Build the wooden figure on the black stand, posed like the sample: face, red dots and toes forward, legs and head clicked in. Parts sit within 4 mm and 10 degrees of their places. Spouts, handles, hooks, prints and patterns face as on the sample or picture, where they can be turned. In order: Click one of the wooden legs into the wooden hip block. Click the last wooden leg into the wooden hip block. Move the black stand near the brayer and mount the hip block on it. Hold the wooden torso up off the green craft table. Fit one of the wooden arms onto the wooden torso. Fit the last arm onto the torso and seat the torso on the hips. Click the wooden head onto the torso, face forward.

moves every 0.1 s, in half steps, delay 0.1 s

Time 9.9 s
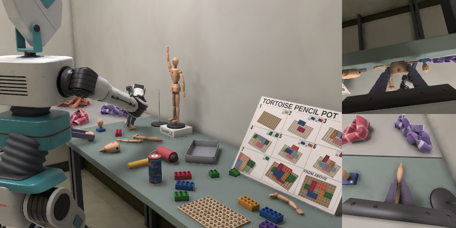C515 R439643750475582552590500544015e460591640 L399640690583530547450500587059e289630607

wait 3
R500480496498502500500 L502480498500502500500e497500512
R500456486494504499500 L511460495502506500500e497502524
R500440462484512500500 L527458489508516499500e490504551
R501440436476518501500 L542472485514528498500e477502580
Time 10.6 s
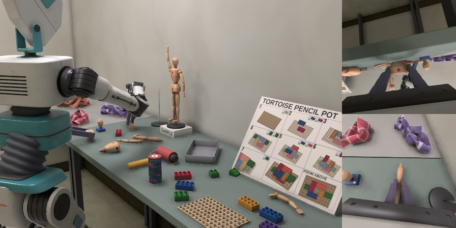C515 R439640749476582551590500543015e462589639 L400637690583530547451500587059e289630610

R499438421470522501500 L546478481515534496500e473498596
R496434415470524501500 L547482479515534496500e474490602
R492432413470524501500 L545484479517534496500
R492432411470524501500 L545484479517534496500
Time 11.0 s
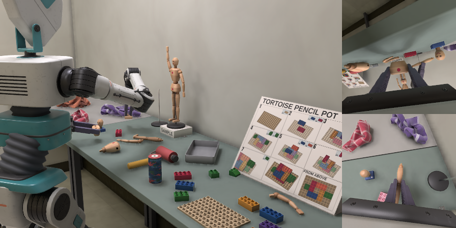C515 R439627735482590539596506529015e468584637 L409631686592525531470491595059e284630629

R490430410470524501500 L543486479517532496500
R488428412472526501500e516456504 L541486478515532496500
R486430410472526499500e522440500 L539486478515534496500
R484432410472528499500e527426495 L538488480517534496500
